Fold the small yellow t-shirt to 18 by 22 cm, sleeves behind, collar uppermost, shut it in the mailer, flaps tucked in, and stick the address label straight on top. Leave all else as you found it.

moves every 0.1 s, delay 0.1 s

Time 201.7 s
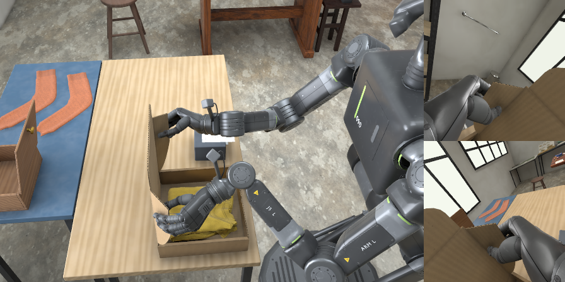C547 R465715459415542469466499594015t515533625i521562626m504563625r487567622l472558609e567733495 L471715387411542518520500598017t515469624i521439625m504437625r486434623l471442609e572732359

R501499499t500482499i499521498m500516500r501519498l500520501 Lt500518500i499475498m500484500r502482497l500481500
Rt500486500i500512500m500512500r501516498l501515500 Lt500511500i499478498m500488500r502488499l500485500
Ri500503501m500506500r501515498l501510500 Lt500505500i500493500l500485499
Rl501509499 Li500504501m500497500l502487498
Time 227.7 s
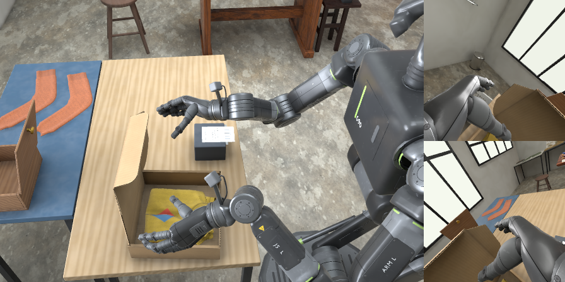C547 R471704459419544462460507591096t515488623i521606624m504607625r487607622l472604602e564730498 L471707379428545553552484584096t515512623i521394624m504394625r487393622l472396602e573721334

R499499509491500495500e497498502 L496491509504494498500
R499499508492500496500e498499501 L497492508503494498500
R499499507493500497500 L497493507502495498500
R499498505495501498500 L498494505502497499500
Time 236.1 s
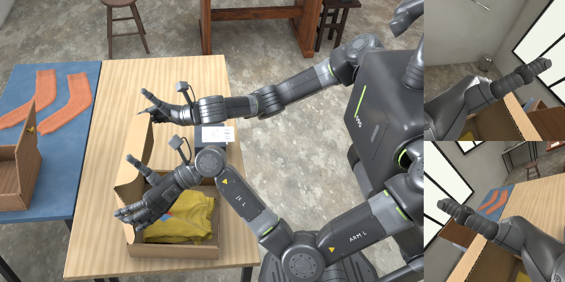C547 R455704451418546465470518594073t623519541i522607624m504607625r487607622l466616593e549716492 L454704395421546540535481592073t623481541i522392623m504394625r487392622l466383592e555715357

R508499491498497500500 L509499509502503500500e502501496
R508499492498497500500 L508499508502504500500e501499492
R507499493498496500500 L507499506502504500500
R506498495498496500500 L506499505502504500500
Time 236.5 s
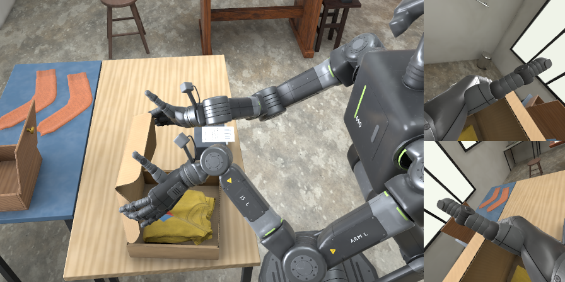C547 R457704448420545461467520592073t623519541i522608623m504607625r487607622l466616593e550717492 L456703398422545543538480590073t623481541i521391623m504394625r487392621l466383592e556715356

R505498496498497500500 L505498505502503500500
R504498497499498500500 L504499504502502500500
hold
R502499498
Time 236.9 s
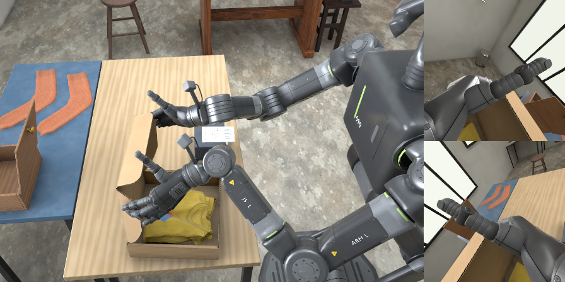C547 R459703447421545458464522591073t623519541i521608623m504607625r487607622l466616593e551718493 L458703399424545547541478589073t623481541i521392623m504394625r487391621l466383592e557716354

L501499503500501500500
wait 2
R502499498499499500500 L502499503501502500500
R503499498499498500500 L503499503502503500500
R505499497498496500500 L505499503502504500500
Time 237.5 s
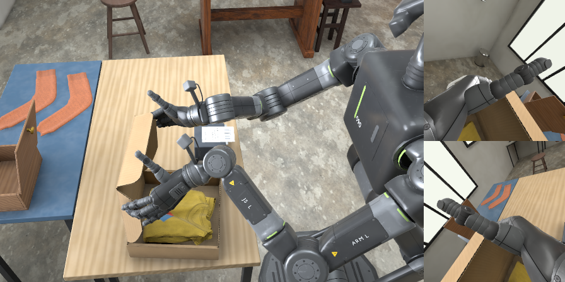C547 R459703447422544456463523590073t623519541i521608623m504607625r488608622l466616593e551719494 L458703399424544548542477588074t623481541i521392623m504394625r487391621l466383592e557716354

R507498497497495500500 L506499504503506500500i500502501r500503501
R507498497496495500500i500498501 L506499504504507500500
R507498497496494500500m500498500 L506498504504507500500
R507498496496493500500i500499500r500497501 L506498505504507500500
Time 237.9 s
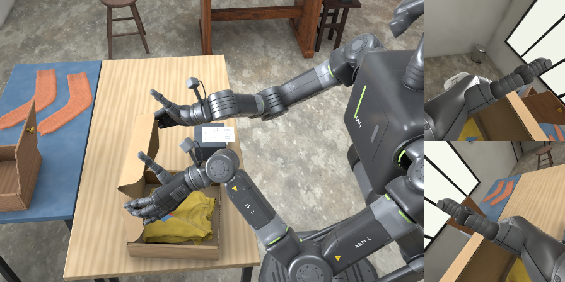C547 R461703446424543451458526587074t623519541i521608623m504608625r488609621l466616593e552720495 L460703399428543555548474584074t623481541i521392623m504392625r487391621l466383592e558717352

R507498496496493500500 L506498505504507500500i500501500
R506498496496494500500e503501508 L506498504504507501500i500499500r501503501
R505498495496494500500 L506498504504507500500i500501500m500504501
R504498495496494501500i500501500 L505498504504506500500r501501500
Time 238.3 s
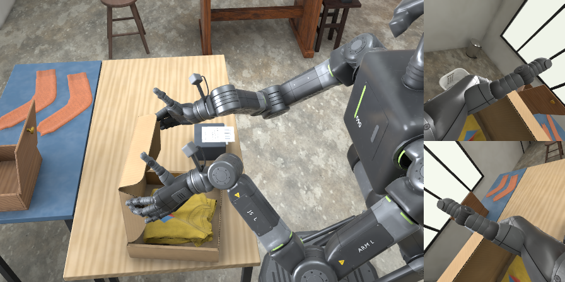C547 R463703446428540443451530582073t623519541i521606624m504609625r488609621l466616593e554721499 L462703400433540562555471578075t623481541i521392623m504391625r487392621l466383592e560718349

R503498495497495500500 L504499505503505500500
R502498496498496500500 Lm500505501
L502499504
Rr500497501 L502499504501502500500
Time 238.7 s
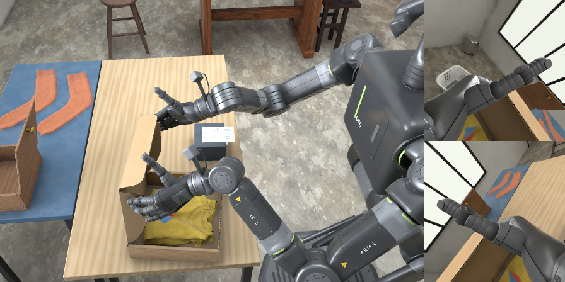C547 R464702445431539439448532579075t623519541i521608623m504610624r488609621l466616593e555721501 L463702401435539566558469575075t623481541i521391623m504391625r488393621l466383592e561718348

R502499496 Lm499505501
L502499504
hold
Li500501501
hold
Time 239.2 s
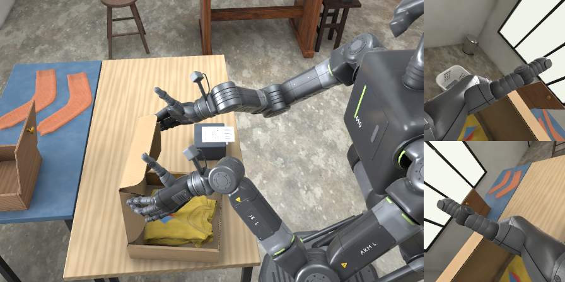C547 R464702445431539439448532579075t623519541i521608623m504610624r488610621l466616593e555721501 L463702401435538566558468575075t623481541i521391623m504391625r488393621l466383592e561718348

R501499496498499501500 L502499504502502500500
R501499496497499501500 L502499503
R502499496497499501500 L502500503502502500500
R503499496496499501500 L503500503502502501500
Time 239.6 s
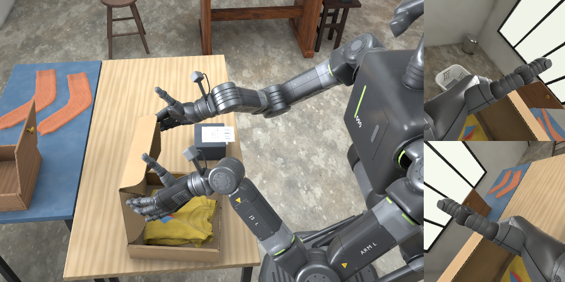C547 R464702445431537438448533579075t623519541i521608623m504610624r488610621l466616593e556722501 L463702401436538567558467574077t623481541i521389622m504390624r488393621l466383592e561718347

R503499496496500501500 L504500503503502501500
R504499496496500501500 L505500502503503501500
R505499496495500502500 L505500502503503500500e504501494
R506500496495500502500i499500500 L506500503503503501500e504502494
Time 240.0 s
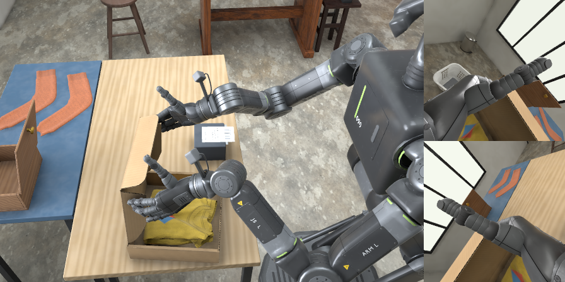C547 R465702445429533438448535578075t623519541i521608623m505610624r488610621l466616593e557724500 L464702401437535569560466572076t623481541i521390622m504390624r488393621l466383592e563719346

R507500496495500502500i500501500 L508501503503502501500m500506501
R509501496496500503500 L510502503503502502500i501503501
R511502496496500504500 L512503503503502503500
R512503496496500504500 L514504503503502503500m499507501
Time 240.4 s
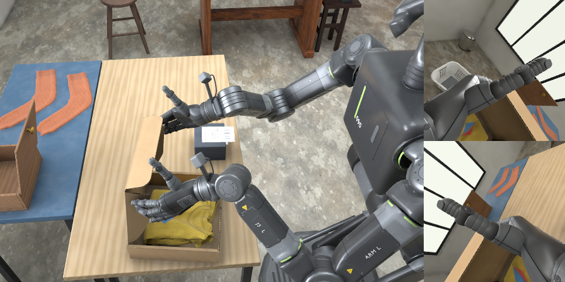C547 R468703445427528438448537577075t623519541i521608623m505610624r488610621l466616593e560727500 L467703401436531571562466571077t623481541i522389622m504390624r488393621l466383592e566722344

R514504496496500504500 L515505502503502503500i500503501
R515505496496499504500e514509505 L515506502502502503500i499503501
R516506497497499503500 L516507502502502503500
R517507497498499503500m499495501 L517508502502502503500i499502501
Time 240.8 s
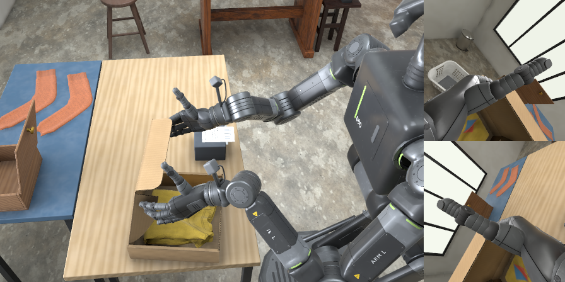C547 R473705444425522437447537576075t623519541i521608623m505610624r488610621l466616593e566730502 L473705400436527572564467570076t623481541i522390622m504391624r488393621l466383592e572726342

R518508497498498504500i500498501 L518509502502502503500
R517509497498498504500 L517509502501502504500m500505501
R517509497498498503500 L517510502501501504500e519509494
R517509497498499503500 L516510502502501503500
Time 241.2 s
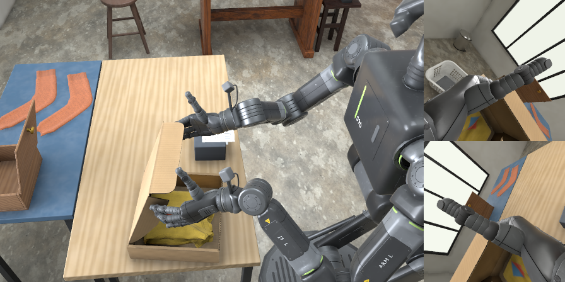C547 R479707444425517437444535576074t623519541i522607624m505610624r488610621l466616593e571734503 L478708400435523572566470569076t623481541i522389622m504391624r488393621l466383592e578729341

R516510497498499503500i499499500 L515510502502502503500
R515510497498498504500e518507507 L515510501502502503500
R515510497498498503500e517506508 L514511502502502503500
R513509498498498503500 L512510502501501503500i500503501
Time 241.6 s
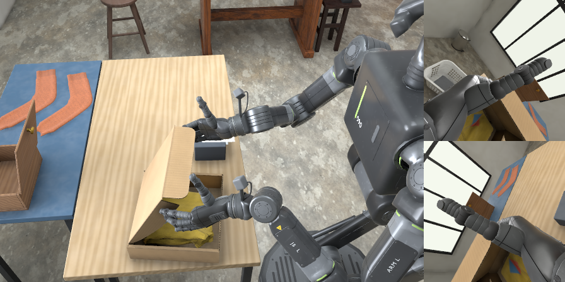C547 R486712444424512436442532575074t623519541i521607624m505610624r488610621l466616593e580738506 L485713399434519573568472568076t623481541i522389622m504392624r488393621l466383592e588733338

R511509498498499502500 L511509502501501503500
R509507498498499502500i501500500r500496501 L509507502
R508506497i500499501 L507506502501502501500
R506505498499499501500 L505504502501502501500
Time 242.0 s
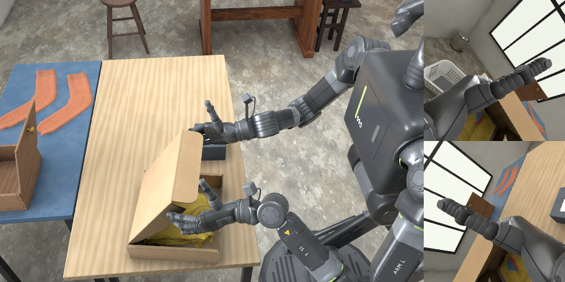C547 R489715444424509435441531574074t623519541i521607624m505609624r488610621l466616593e585739507 L488716399434517573568474568076t623481541i522390622m504392624r488393621l466383592e593736338

R504503498499499501500r499496501 L504503502
R503502498 L502502503501501501500
L501500503m499504501
hold
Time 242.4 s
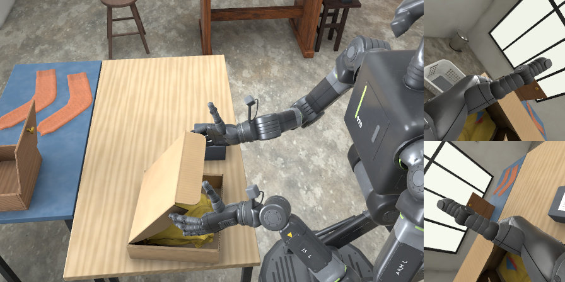C547 R490715444424508435440531574073t623519541i521606624m505609624r488609621l466616593e587740508 L489717399434515573569474568076t623481541i522390622m504392624r488393621l466383592e595736338

R500500498
Lm500504501
R501500498 L501500502
R502501498 L502501502
R503503498 L503503502i499503501
R505504498498498500500r500497501 L505504503
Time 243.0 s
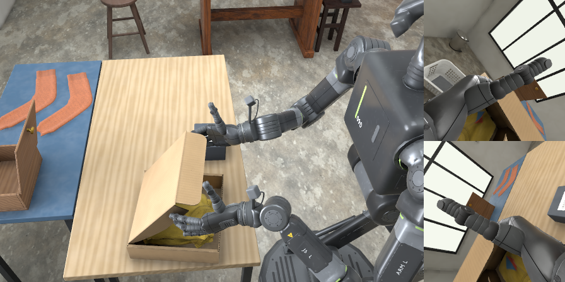C547 R491716444424508435440531574073t623519541i521606624m505609624r488609621l466616593e588740508 L490718399434515573569474568075t623481541i522390622m504392624r488393621l466383592e596736338

R506505498 L506505503
R506505498 L507506503501501501500
R507506498 L508507503
R509508498498498501500 L509508503
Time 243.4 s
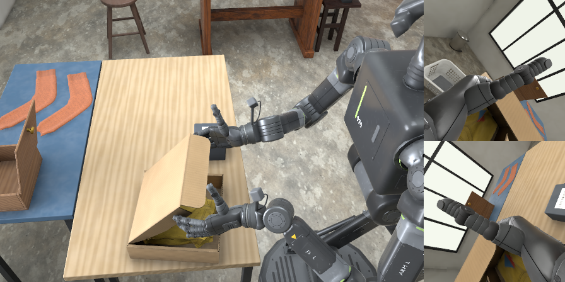C547 R493718443425508435439531573073t623519541i521606624m505609624r488609621l466616593e591741508 L492720399433514573569475568076t623481541i522390622m504392625r488393621l466383592e600738338

R510509499e519505500 L510508503501501501500
R510509500498497502500i501500500e522506498 L512509504501501502500e515503500
R510510500m498497501e523505498 L512510504501501502500
R511510500499497502500i500499500e522504499 L512510505501500502500
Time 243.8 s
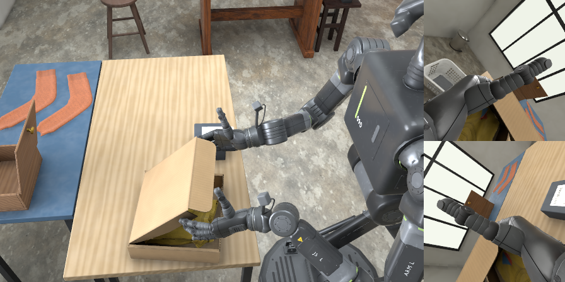C547 R497722444426505433437531571073t623519541i522606624m505609624r488609621l466616593e599743508 L496724399433513573569476568076t623481541i522389622m504392625r488393621l466383592e606739339

R511510501499497502500i499499500e522503500 L513510505502500502500
R511511502498497502500m499496501e522503500 L513511506501500502500
R510510503498497502500e522502500 L513510506501500502500i500504502
R510510503499497501500e522501501 L513510506501499502500
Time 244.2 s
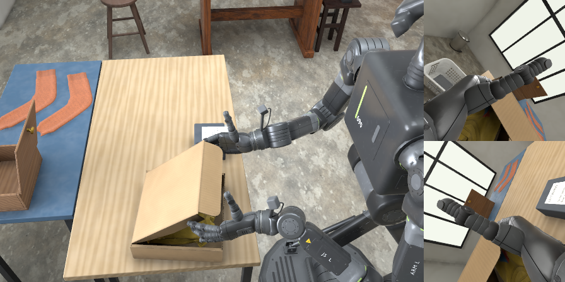C547 R501726445428502431434530569073t623519541i521606624m504609625r488609621l466616593e606744508 L501728400432511572569477569076t623481541i522389622m504392625r488393621l466383592e612741341

R510510503499496501500e521500501 L514509506
R510511503499496502500e521500501 L514510506501499502500
R509511503499497502500e520499501 L513510506m500503501
R508510504499497502500e519499500 L512510507501499502500
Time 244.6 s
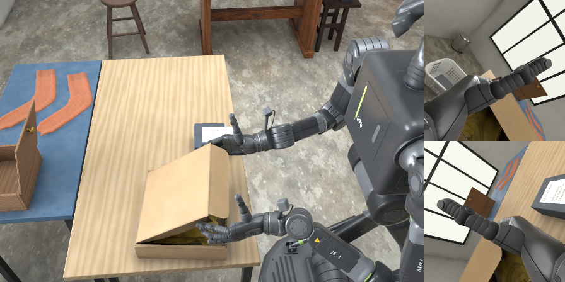C547 R506730446431500427430528566073t623519541i521606624m504609625r488609621l466616593e616744509 L507733401429508570568478570076t623481541i522389622m504392625r488393621l466383592e622744347

R508509504499496501500r499498501e518499500 L511509507
R508510504499496501500 L511510507500499502500
R508510503498497502500 L511509506500499502500
R507510503499497502500e517498497 L510509506501499502500
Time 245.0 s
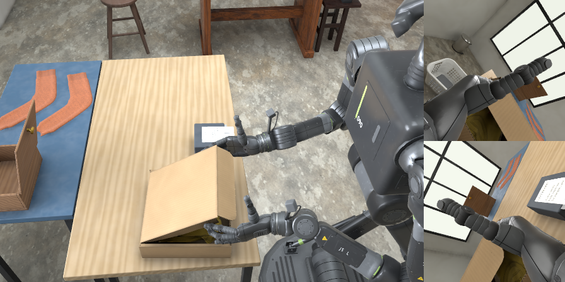C547 R509734448434497425427526563073t623519541i521606624m504609625r488609621l466616593e623743509 L512736403427506568566480572076t623481541i522389622m504392625r488393621l466383592e630745354

R506510503499497501500e516498496 L509509506501499502500i499505502
R506510503499497501500e514498496 L508510505
R505510503499497502500 L507509505500500502500m501502500
R504510502 L506509505
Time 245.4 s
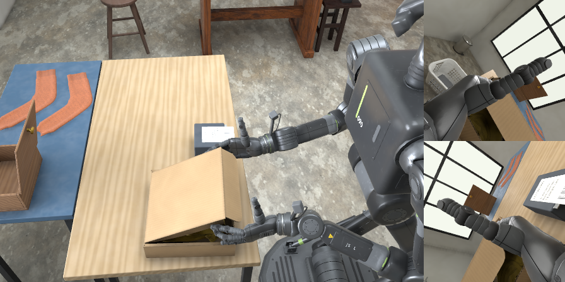C547 R512737450437495423424525560073t623519541i521606624m504608625r488609621l466616593e629743507 L515740404426504567565482573075t623481541i521390622m504393625r488393621l466383592e637745361

R504509501499498501500r500497500 L505508504501500501500
R503507501499498501500 L504507503501500501500
R502506500 L504505503
R501505500 L503504503500501501500
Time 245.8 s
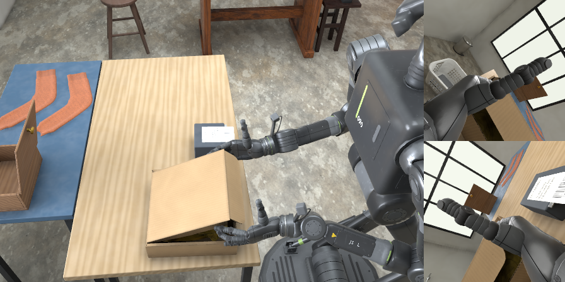C547 R513740451438493422423524559072t623519541i521606624m504608625r488608621l466616593e632743505 L517743405425503566565482574075t623481541i521390622m504393625r488393621l467383592e642744366

R501503499 Ll497501501
R500501499500499500500r499499501 Ll494502502
Lm499502501l494503503
Ll494504503
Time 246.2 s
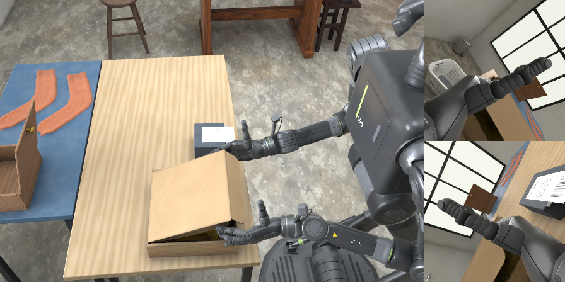C547 R514741451439493421422523559073t623519541i521606624m504608625r488608621l466616593e633742505 L518743405425503566565483574075t623481541i521390622m504393625r488393621l465384593e643744367

Ll493501500
Lt497511511i500507502m500488497r498488496l494499498
Lt495513516i500508503m501483495r497484494l494497496
Lt495512516m501484495r497484493l499496496
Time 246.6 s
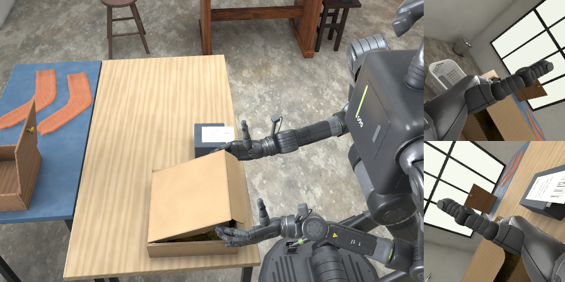C547 R514741451439493421422523559073t623519541i521606624m504608625r488608621l466616593e633742505 L518743405425503566565483574088t621490551i521390623m504382623r486382618l459382591e643744367

Lt493509516m500484493r498485491l505498499
Lt492508516m500489495r499486490l506500501
Rm500497501 Lt491507515m500492496l505501502
Lt490507515m500495498
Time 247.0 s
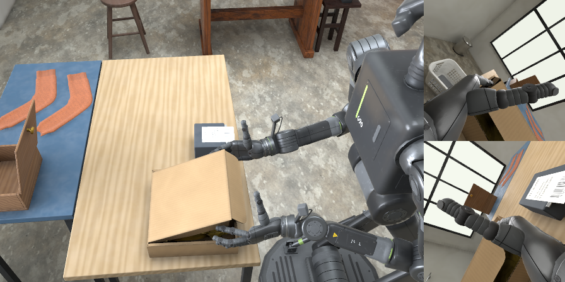C547 R514741451439493421422523559073t623519541i521606624m504608625r488608621l466616593e633742505 L518743405425502566565483574096t611501572i521391623m504366616r484365607l465381590e643744368

Lt490506513m500496498l501501501
Lt491505511m500496498
Lt490505511m500498499
Lt490504510
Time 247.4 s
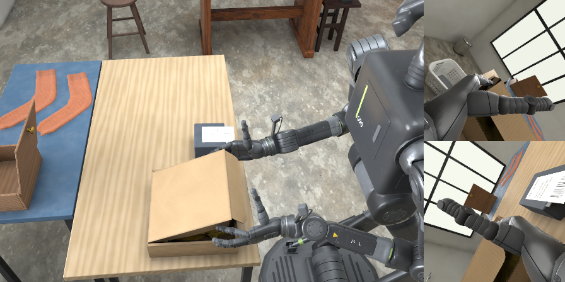C547 R514741451439493421422524559073t623519541i521606624m505609625r488608621l466616593e633742505 L518743405425502566565483574096t599508588i521392623m504362614r484364606l466382591e643744368

Lt489504510
Rm499496500 Lt486504511
Rt499494504i500497502m500503500r500504499l499502498 Lt483504512
Rt495487516i500493502m500516495r498516493l498503498 Lt482504511
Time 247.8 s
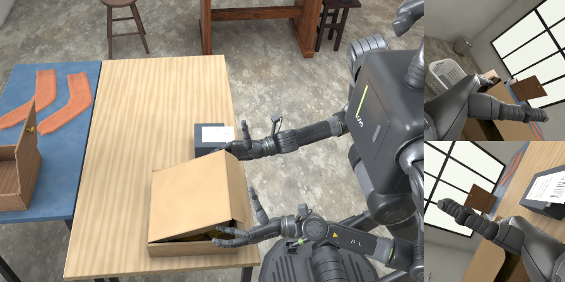C547 R514741451439493421422524559074t623518542i521606624m505609625r488609621l466617592e633742505 L518743405425502566565483574096t582514602i521392623m504361614r484364606l466382591e643744368

Rt495488516i500495501m501516494r497516493 Lt479503511i500506502
Rt494490517i500501500m501516494r496515492 Lt478503510
Rt492491516i500502499m500512494r498514490 Lt476502509
Rt491492516m500508497r499512491 Lt476501507
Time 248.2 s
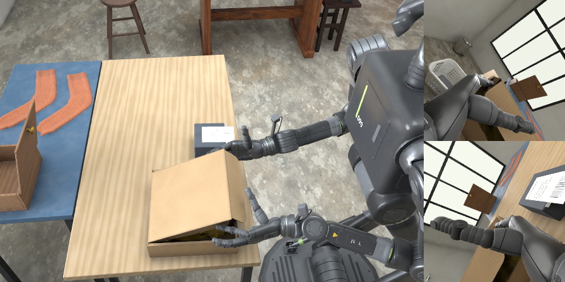C547 R514741451438493421423524559096t615503564i522607624m506630617r484630611l464619590e633742505 L518743405425502566565483574096t554518616i522394624m504361614r484364606l466382591e643744368

Rt491493514m500505498r500507495 Lt479500505
Rt490494513m500503499r500502499 Lt479499503
Rt491495512m500503499 Lt479499502
R499500498t492496510m500503499 Lt483499501
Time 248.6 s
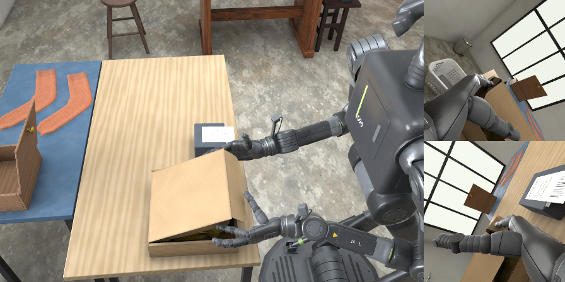C547 R514741451438493421423524559096t603494583i522607624m505636615r484637606l464619590e633742505 L518743405425502566565483574096t525517621i522394624m504361614r484364606l466382591e643744368

Rt493497508
Rt489496511m500501500
Rt486495512
Rt484495512
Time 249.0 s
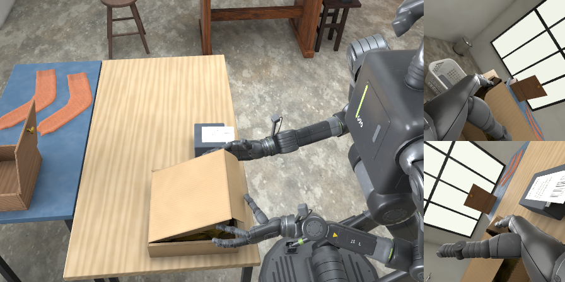C547 R514741451438493422423524559096t590489596i523607624m505638614r484636606l464619590e633742505 L518743405425502566565483574096t516517621i522394624m504361614r484364606l466382591e643744368

Rt484496511
R500501498t482496510 L499501502
R500502498499499501500t480497510 L500502502
R500504498499499502500t480498509 L500504502
